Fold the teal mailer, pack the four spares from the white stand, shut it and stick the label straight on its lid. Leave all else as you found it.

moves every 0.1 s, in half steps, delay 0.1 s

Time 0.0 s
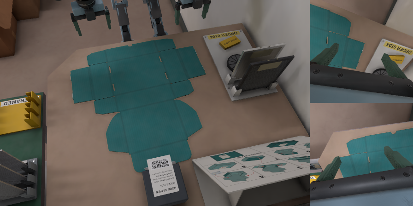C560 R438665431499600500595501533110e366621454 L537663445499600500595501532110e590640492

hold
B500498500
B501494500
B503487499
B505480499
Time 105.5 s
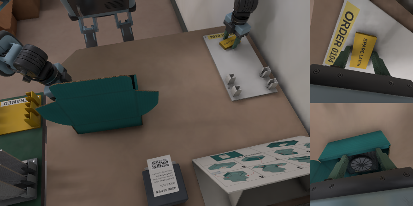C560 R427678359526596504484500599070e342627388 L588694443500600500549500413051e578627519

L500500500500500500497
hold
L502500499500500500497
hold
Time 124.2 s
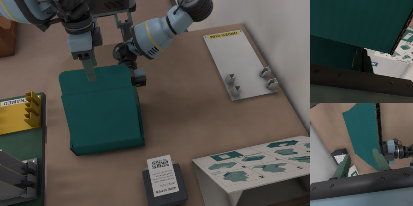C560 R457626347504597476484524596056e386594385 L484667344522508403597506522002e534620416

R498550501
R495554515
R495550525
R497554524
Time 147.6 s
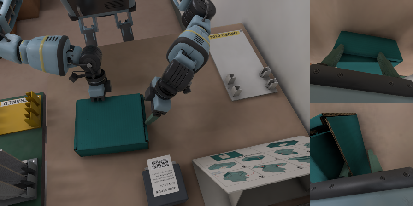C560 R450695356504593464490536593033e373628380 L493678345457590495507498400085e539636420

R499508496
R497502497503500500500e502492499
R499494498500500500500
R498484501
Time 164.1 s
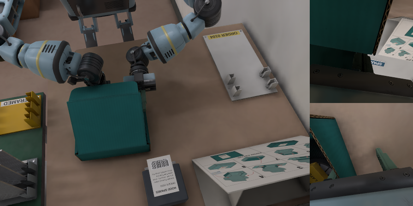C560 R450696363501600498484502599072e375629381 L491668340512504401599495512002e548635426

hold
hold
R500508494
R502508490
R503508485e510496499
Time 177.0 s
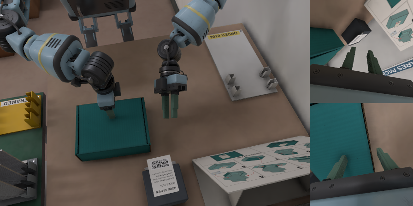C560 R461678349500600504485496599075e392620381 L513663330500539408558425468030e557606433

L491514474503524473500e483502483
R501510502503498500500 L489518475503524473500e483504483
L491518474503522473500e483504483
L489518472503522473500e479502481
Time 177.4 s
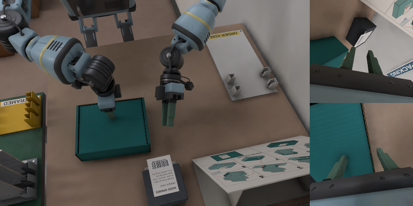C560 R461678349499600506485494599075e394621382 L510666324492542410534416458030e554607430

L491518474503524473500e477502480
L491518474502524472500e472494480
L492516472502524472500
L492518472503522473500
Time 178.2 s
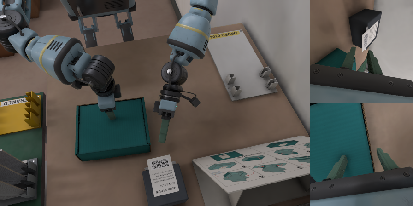C560 R461679349499600505485494599075e394620382 L507672315482550416489414451030e542604422

hold
R495476491503500495460 L495516476501500502500
R489446481504500489460 L492530454
R476442463503500479460 L489530448500502500500
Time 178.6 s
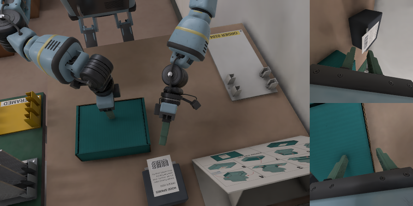C560 R461675347502600506485494599065e393620382 L506674311482551416489414450030e540606421

R467462449502500472460 L489520454
R463470442501502467460 L490512461
R463472442501502467471 L491506465
R463472442499502469500 L496502480
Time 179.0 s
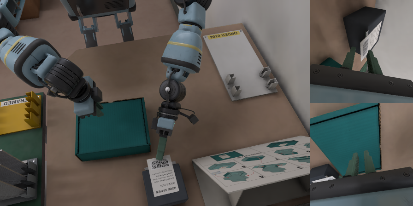C560 R454666337522597507485496599007e383619380 L504678302481550416489414451030e530614415

R463472442499502469500 L498502494
R463472442501502467500e469504501
R465474448501500470500
R478482466500500482500
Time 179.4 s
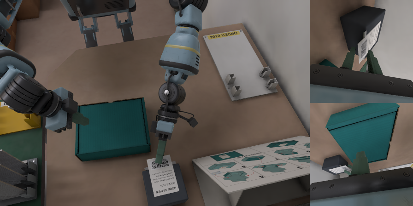C560 R446660324545589507486499599000e374621380 L504678300481550416489414451030e527615414

hold
hold
hold
hold
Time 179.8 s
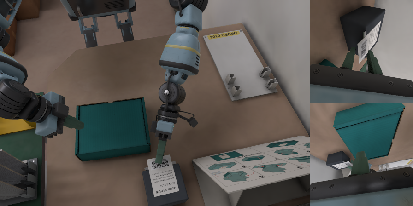C560 R444659321549587508486500599000e374621380 L504678300481550416489414451030e527615414

hold
L500500500500500500470
hold
hold
hold
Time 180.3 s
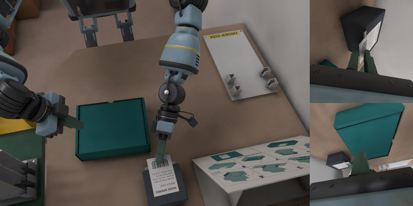C560 R444659321549587507486500599000e374621380 L504678300481550416489414451009e527615414

hold
hold
L501520510
L502508517
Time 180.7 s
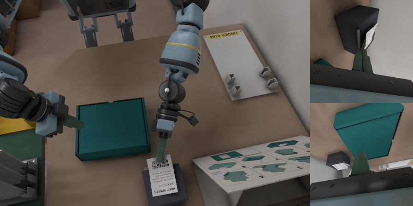C560 R444659322549587507486500599000e373621380 L504675299481547414490412454000e528615414

L505490527
L506468534
L503446534503500500500
L493442538
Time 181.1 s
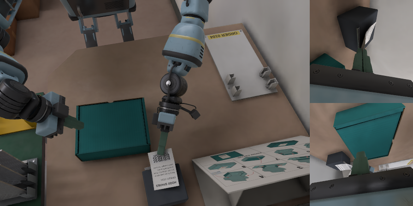C560 R444659321549587508486500599000e374621380 L505670305481550415489413452000e532608416

L471454543498502501500
L440470550494504502500
L420484554490504504500
L414486553489504502500
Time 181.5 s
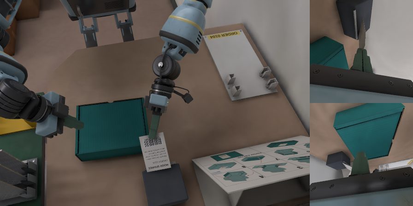C560 R444659321549587508486500599000e374621380 L496661315479547414490412454000e537598421

L414488553490504504500e511516501
L414486553490504504500e506518498
L414488556490504504500e498516494
L414490556490504504500e485512489
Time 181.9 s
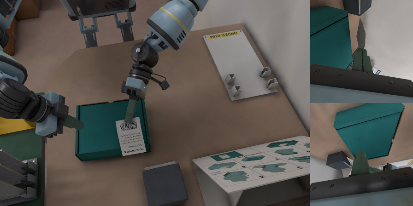C560 R444659321549587507486500599000e374620380 L477659326476540411490408461000e540600422

L412490555490504504500e473508484
R500498500499500498500 L414488553489504502500e469508482
L433490542491504502500e475504487
L470498521e486502493
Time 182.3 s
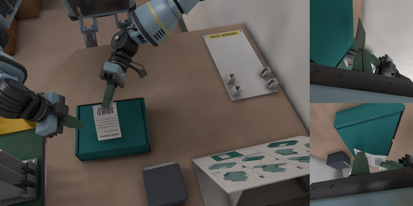C560 R444659321550586507486500599000e373621380 L459656338473532409491405469000e535602419

L493498504e496500498
hold
hold
L500524494500494500500
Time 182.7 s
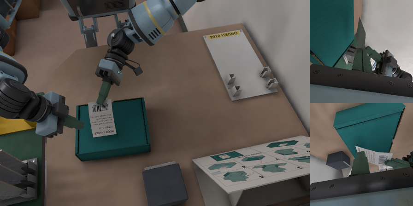C560 R444659321550586507486500599000e373621380 L457656339472531409492405470000e533602418

R506504500 L501548492500490500500
R538524504 L499554496500492500500
R570542508 L498546501500494500500
R572552509 L498538507e488526492
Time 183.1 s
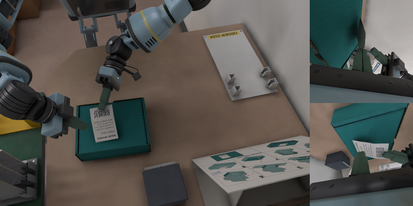C560 R449662322550586507486500599000e375622380 L456665338477531408493405469000e531609416

R548554506 L498534510e493520495
R521552503500500500500 L496530511e497522497
R507544502 L498530513e502520499
R502534499 L499518508e499514498
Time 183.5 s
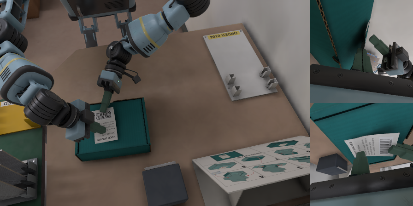C560 R458673323550587507486500599000e384627381 L456672340478531408493405469000e530614415

R502526499 Le500502500
R500516500
hold
hold
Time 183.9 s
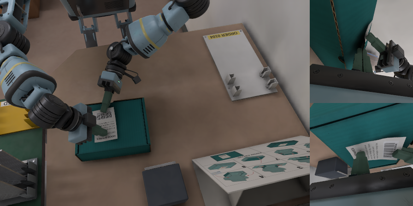C560 R458677323550586507485500599000e385630381 L456673341478531408493405469000e529615414

hold
L500494500500500500514
L500488500
L500490500
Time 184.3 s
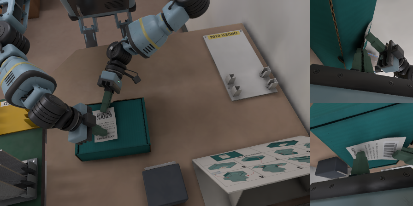C560 R458677323550586507485500599000e385630381 L456673341478531408493405469010e529615414

L498496504
L497494524
L500490543
L524488548504492502500e519480510
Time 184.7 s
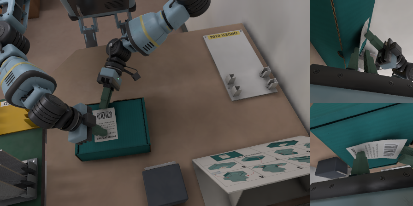C560 R458678323550586507485500599000e385630381 L456671344478532408493405469014e530614415

R500502500 L551486540508484501500
R500492500 L578488525514476501500
R500482506 L593490515517472501500
R495482528 L594490508517474501500
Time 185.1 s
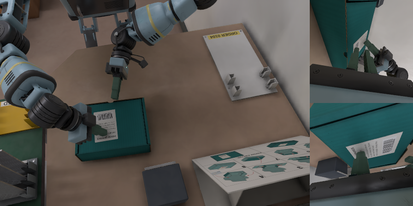C560 R458677323550586507485500599000e385629381 L468668352490538408499408461014e537609418

R491494553 L589488505515478503500
R491508548 L585486498520484504500e545456540
R498518523e477506501 L587482488522492504500e548450549
R501520504 L589480478525498507500e550454555
